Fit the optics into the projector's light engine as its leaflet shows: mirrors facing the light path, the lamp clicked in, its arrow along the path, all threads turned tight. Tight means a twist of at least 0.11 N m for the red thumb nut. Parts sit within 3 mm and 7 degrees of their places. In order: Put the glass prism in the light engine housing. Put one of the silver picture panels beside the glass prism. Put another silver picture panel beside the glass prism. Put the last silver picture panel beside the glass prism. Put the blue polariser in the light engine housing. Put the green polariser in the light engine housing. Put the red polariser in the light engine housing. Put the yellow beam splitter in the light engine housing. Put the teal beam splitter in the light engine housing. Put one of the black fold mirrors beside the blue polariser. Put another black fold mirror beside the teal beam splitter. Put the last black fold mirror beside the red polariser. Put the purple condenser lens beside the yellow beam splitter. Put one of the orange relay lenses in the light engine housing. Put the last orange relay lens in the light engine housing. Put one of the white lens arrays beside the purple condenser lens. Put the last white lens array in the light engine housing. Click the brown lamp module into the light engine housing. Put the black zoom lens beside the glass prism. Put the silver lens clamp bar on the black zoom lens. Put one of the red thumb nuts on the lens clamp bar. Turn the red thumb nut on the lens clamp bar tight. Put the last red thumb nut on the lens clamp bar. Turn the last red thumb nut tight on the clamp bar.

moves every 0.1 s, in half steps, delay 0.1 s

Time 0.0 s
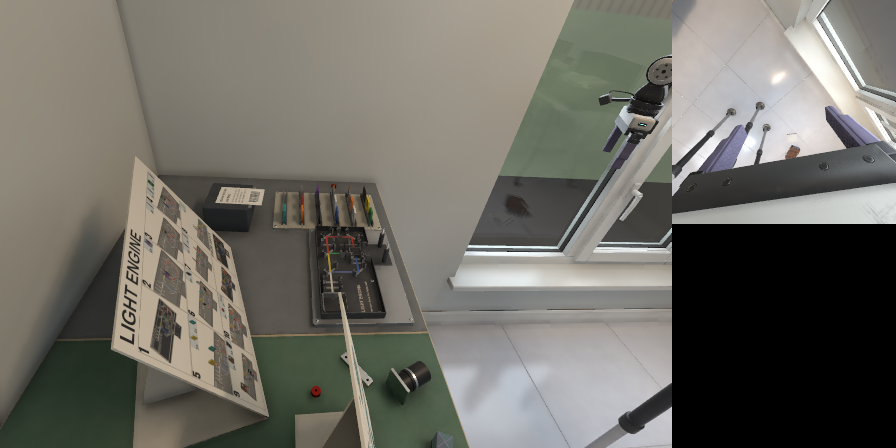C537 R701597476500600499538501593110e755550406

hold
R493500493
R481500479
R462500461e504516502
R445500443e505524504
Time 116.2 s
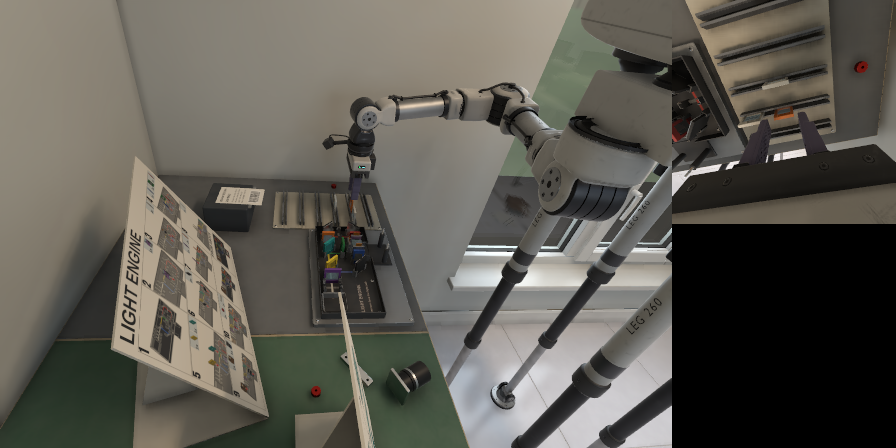C537 R525637465500600500490500599039e614567476

hold
hold
R500514500
R498530501
R498534501
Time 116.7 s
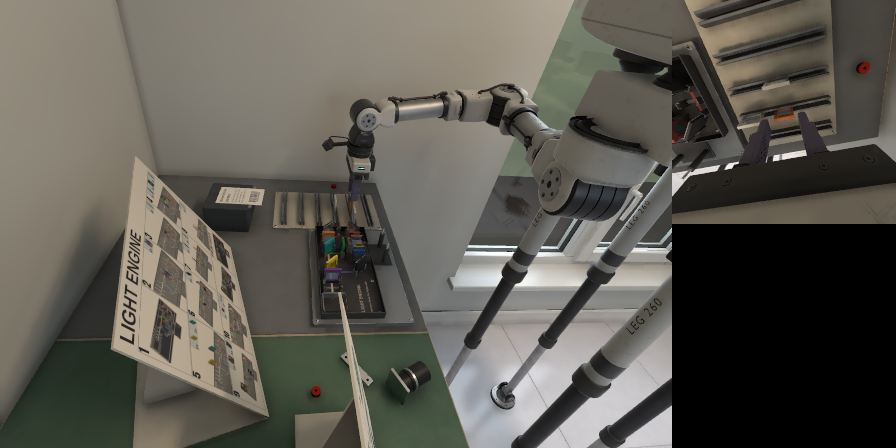C537 R525639464500600500489500599039e613568476

R500526500
R502516499
hold
hold
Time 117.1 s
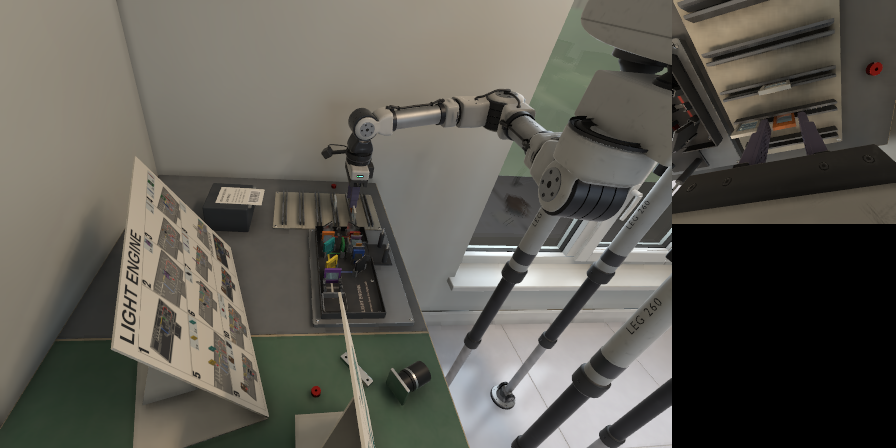C537 R525644464500600500489500599039e613571476

hold
R500500500500500500461
hold
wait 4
R498490501
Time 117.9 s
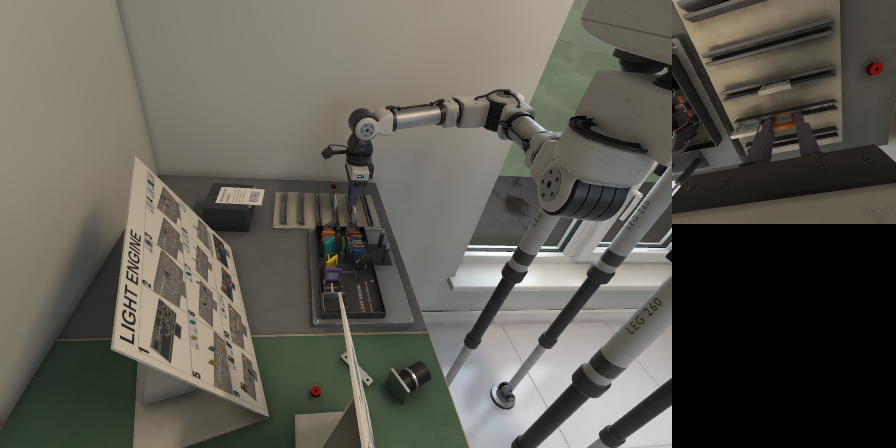C537 R525644464500600500489500599029e613571476

R498472501
R499446498e499468498
R499420496e505452497
R494414473
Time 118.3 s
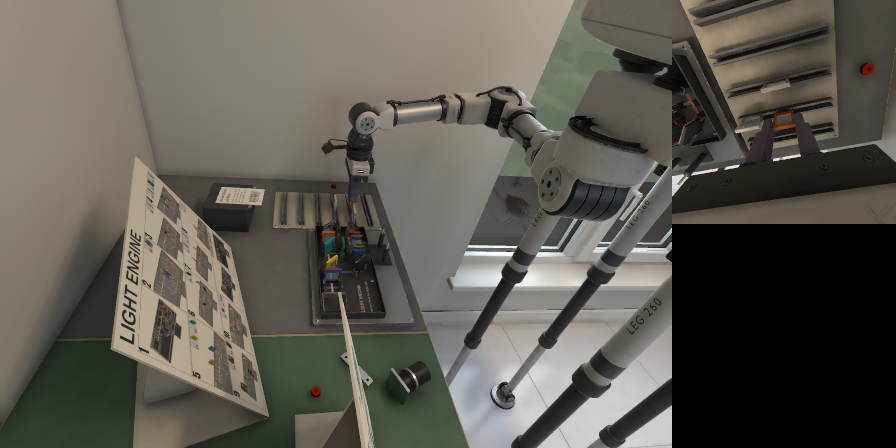C537 R524638464500600500489500599029e613568476

R486430435
R475454401e455472494
R472480386e442480493
R472498386e437490492
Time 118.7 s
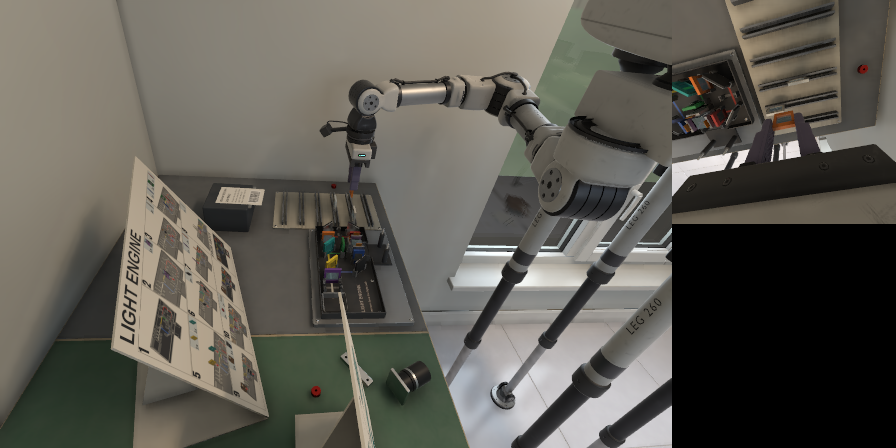C537 R522624453500600500489500599029e609560475

R475512394e437504492
R480524420e447510492
R488534453e469514497
R497530481
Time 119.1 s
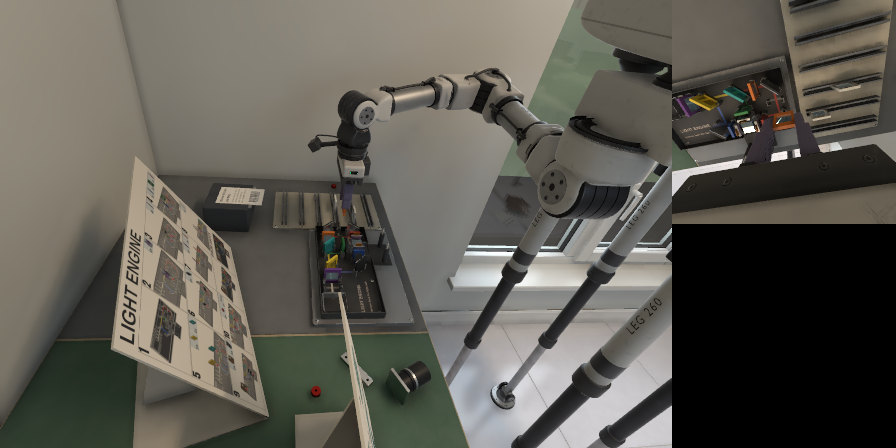C537 R517625432500600500489500599029e596559473

R498518494
hold
hold
hold
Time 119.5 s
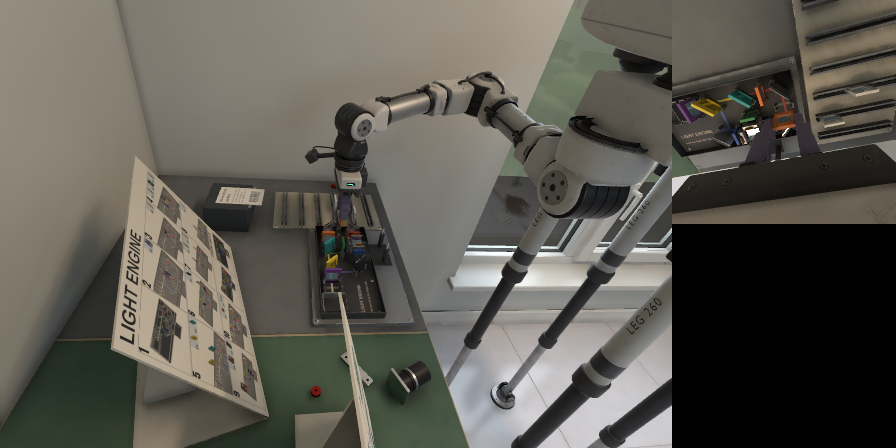C537 R516630429500600500489500599029e594562473

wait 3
R501516502
R501532502
R501538502
R500532500
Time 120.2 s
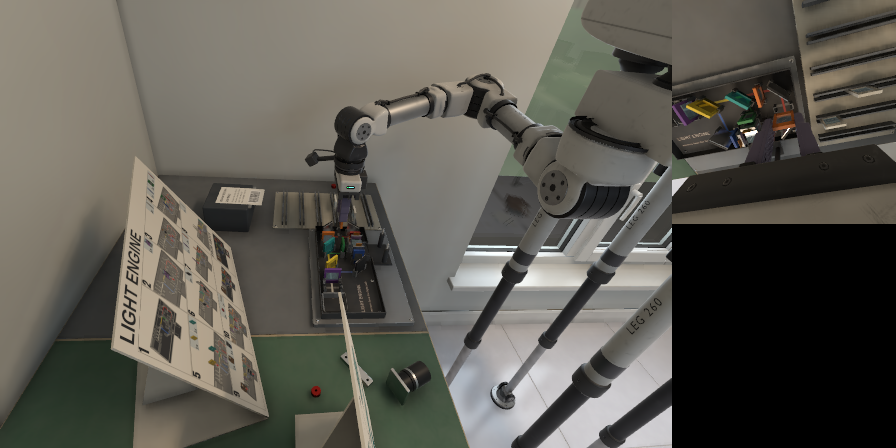C537 R516633430500600500489500599029e594563474

R500528500
R500526500
R500524500
R501520502
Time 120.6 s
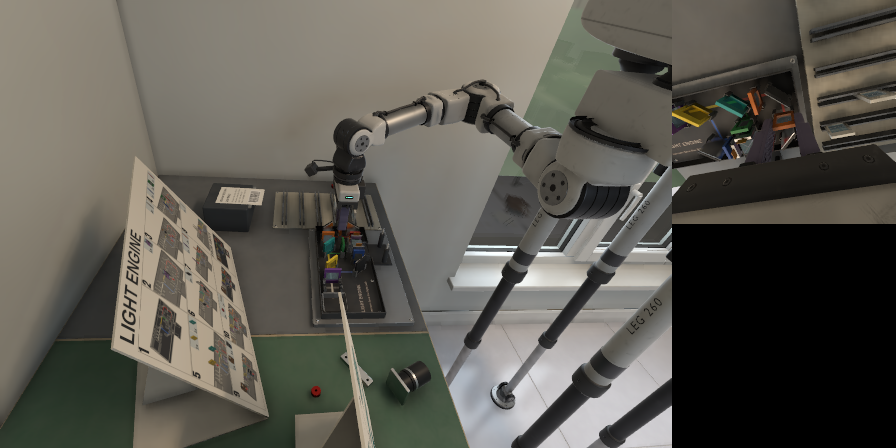C537 R516639429500600499489501599029e594567474

Re500498500
R501504502
hold
hold
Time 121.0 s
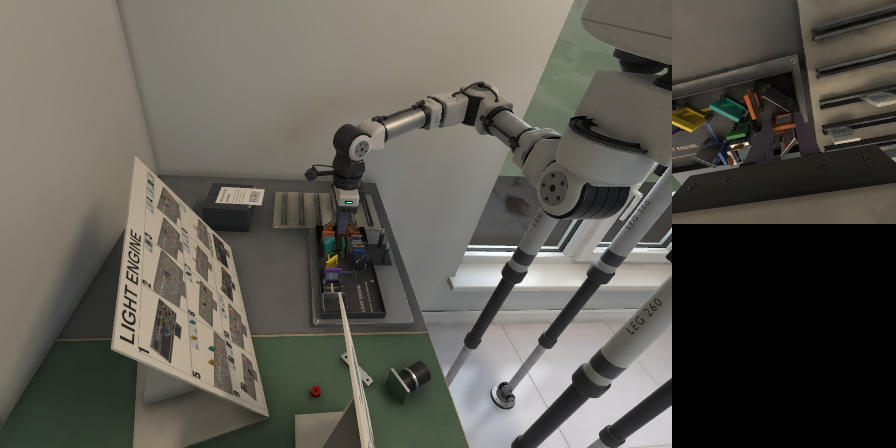C537 R516641429500600499489501599029e594568474

R501502502502500499515
hold
hold
hold
hold
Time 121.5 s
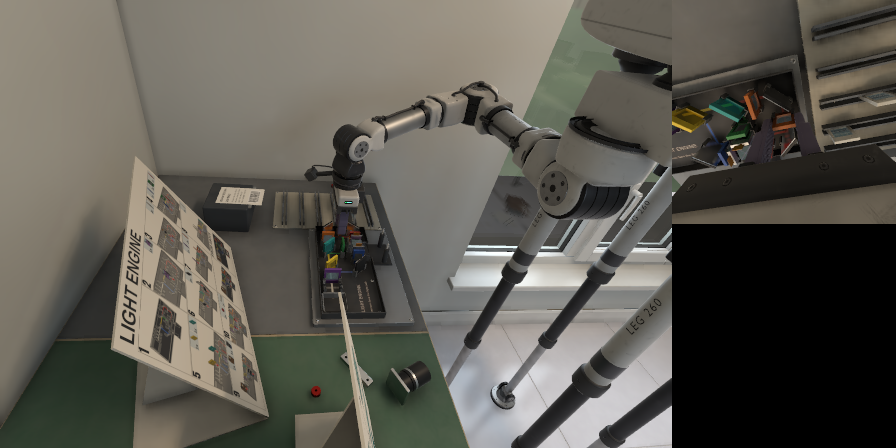C537 R516641430500600500489500599037e594567474

hold
R499486498
R499464498
R508446516
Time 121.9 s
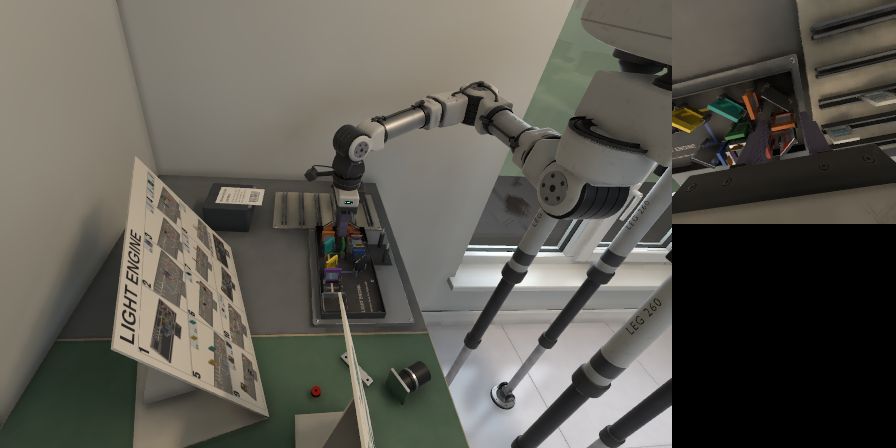C537 R516641430500600500489500599044e593567474

R522440548
R536458579e572476510
R545490600e584494511
R541522590e570510508
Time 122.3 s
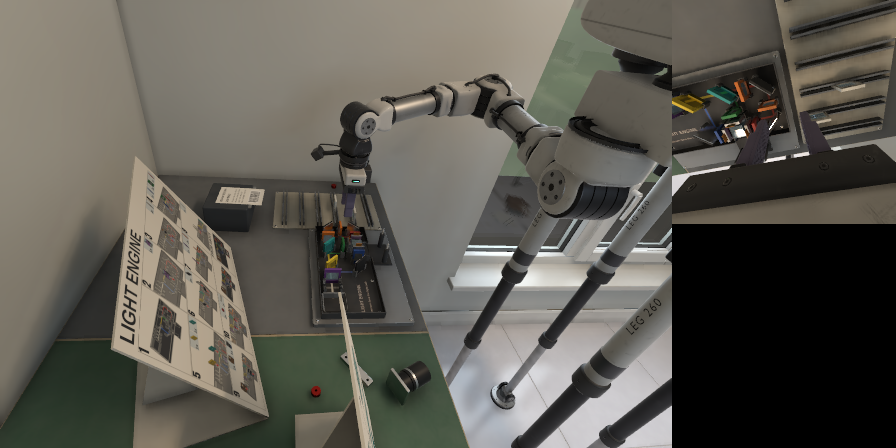C537 R520630438500600500489500599044e602562475

R526542557e542522506
R511540524e514520503
R502522506e503506501
hold
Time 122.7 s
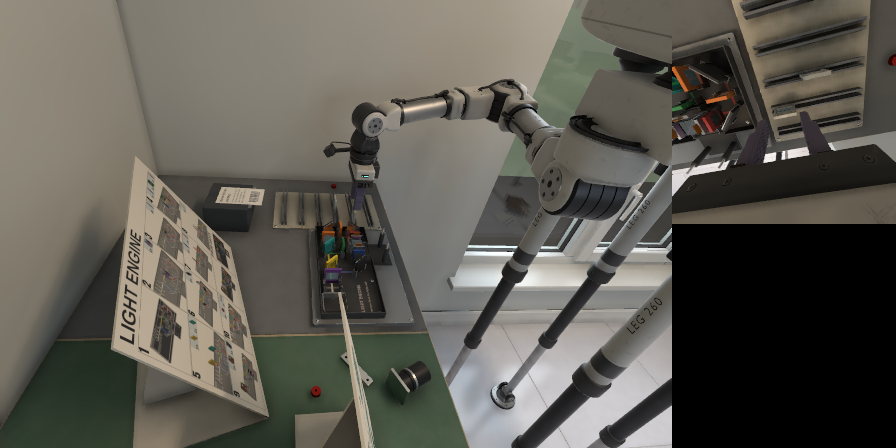C537 R526636451500600500489500599044e612565476

hold
hold
hold
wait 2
R500516500
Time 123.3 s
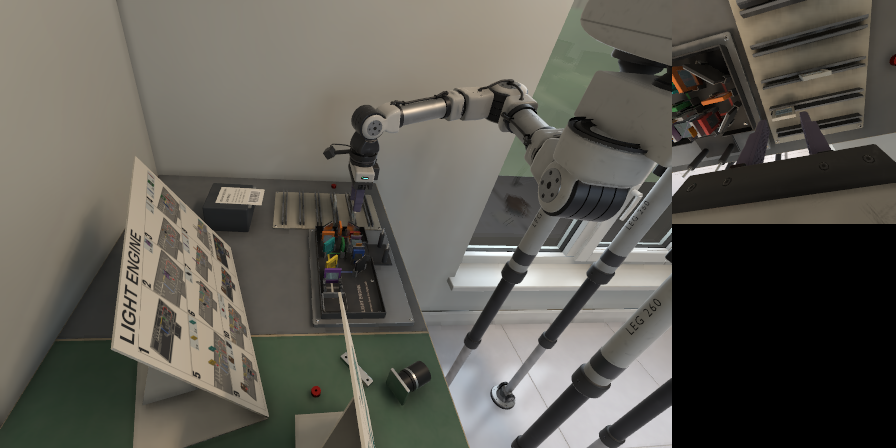C537 R526637451500600500489500599044e612565476

R502530499
R502534499
R500528500
hold
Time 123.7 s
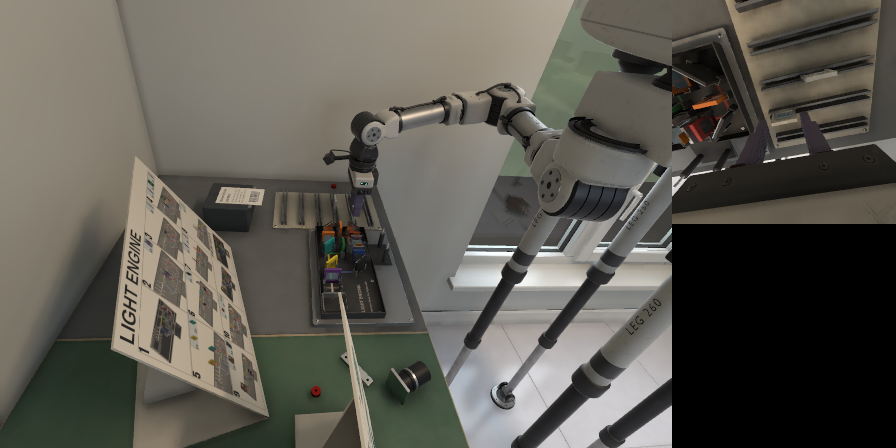C537 R526642451500600500489500599044e611568476

R500504500
R500500500
hold
R500500500500500500460
R500500500500500500460
R500500500500500500460
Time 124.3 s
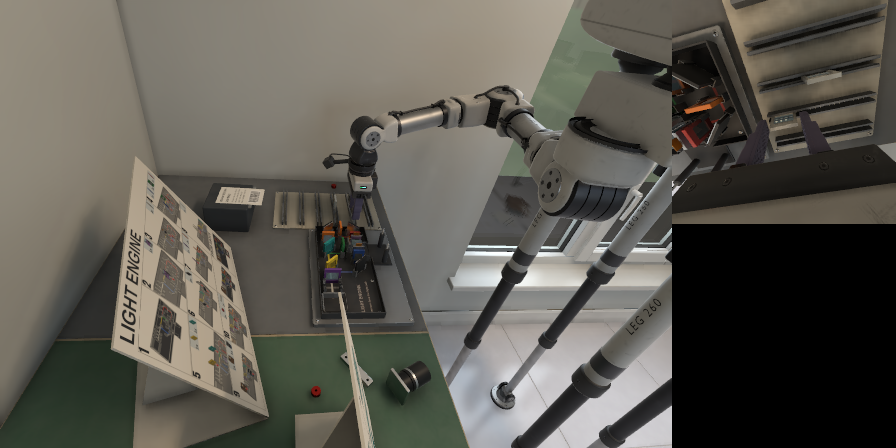C537 R526644451500600500489500599044e611569476

R500500500500500500460
R500500500500500500490
R500500500500500500490
R500496500500500500490
R500480500
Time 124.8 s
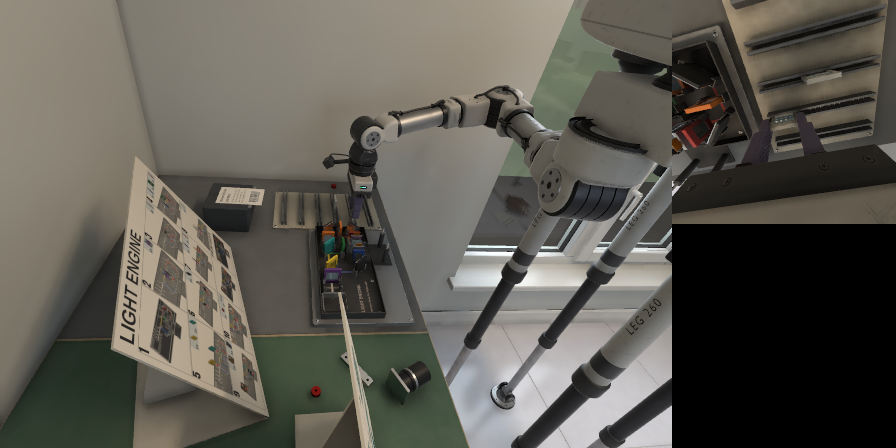C537 R526644451500600500489500599035e611569476

R500458500
R499426496500498500500e505458497
R496408483500490500500e499450496
R490420445500464500500e477460494
